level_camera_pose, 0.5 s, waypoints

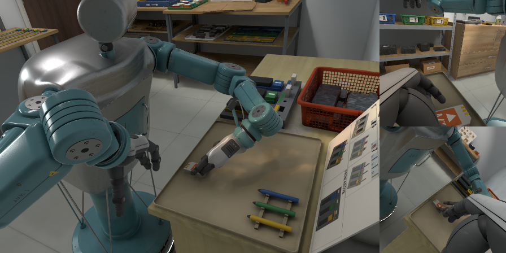R -132 365 389, -1 100 0, 33 0 95, 96, tips 15 -12 123, 21 106 124, 4 106 125. L -21 531 629, -60 71 37, 53 0 85, 29, tips 15 -16 125, 15 -77 125, 6 -44 74. Base. Camera 1317, -5 54 84, 100 9 0
R467591347499600500533500595096t500500500i500500500m500500500 L495633407440571537553500585029t500500500i500500500m500500500 B500500500

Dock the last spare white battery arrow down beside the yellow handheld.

R467591347500600500533500594096 L495637407440571538554500584017t500491500i500508500 B500499500
